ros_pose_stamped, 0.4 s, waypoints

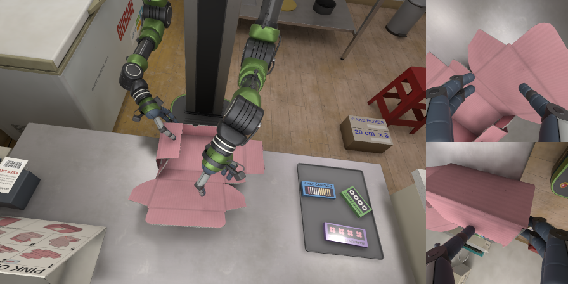R 484 -85 856, 24 67 -71, -89 -14 -43, 78, tips 0 -47 145, 12 50 147, -12 46 147. L 713 82 956, 17 4 -98, 71 -70 9, 75, tips 0 47 146, 12 -46 147, -12 -45 147. Base. Camera 984 46 1624, -52 2 -85, -9 99 8
right_pose: {position: {x: 0.4843, y: -0.0855, z: 0.8562}, orientation: {x: -0.747, y: 0.543, z: 0.108, w: 0.367}}
right_gripper: {position: 0.0778}
right_thumb: {thumb_x: 0.0000, thumb_y: -0.0470, thumb_z: 0.1449}
right_index: {index_x: 0.0115, index_y: 0.0502, index_z: 0.1467}
right_middle: {middle_x: -0.0115, middle_y: 0.0457, middle_z: 0.1466}
left_pose: {position: {x: 0.7134, y: 0.0824, z: 0.9563}, orientation: {x: 0.917, y: 0.389, z: 0.086, w: 0.014}}
left_gripper: {position: 0.0754}
left_thumb: {thumb_x: 0.0000, thumb_y: 0.0467, thumb_z: 0.1458}
left_index: {index_x: 0.0115, index_y: -0.0461, index_z: 0.1467}
left_middle: {middle_x: -0.0115, middle_y: -0.0454, middle_z: 0.1468}
base: {forward: 0.0000, left: 0.0000, turn_left: 0.000}

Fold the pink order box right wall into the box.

right_pose: {position: {x: 0.4832, y: -0.0854, z: 0.8495}, orientation: {x: -0.748, y: 0.543, z: 0.110, w: 0.366}}
right_gripper: {position: 0.0744}
right_thumb: {thumb_x: 0.0000, thumb_y: -0.0450, thumb_z: 0.1450}
right_index: {index_x: 0.0115, index_y: 0.0478, index_z: 0.1469}
right_middle: {middle_x: -0.0115, middle_y: 0.0461, middle_z: 0.1466}
left_pose: {position: {x: 0.8026, y: 0.0899, z: 0.9915}, orientation: {x: 0.840, y: 0.542, z: 0.019, w: 0.023}}
left_gripper: {position: 0.0757}
left_thumb: {thumb_x: 0.0000, thumb_y: 0.0470, thumb_z: 0.1458}
left_index: {index_x: 0.0115, index_y: -0.0467, index_z: 0.1465}
left_middle: {middle_x: -0.0115, middle_y: -0.0455, middle_z: 0.1468}
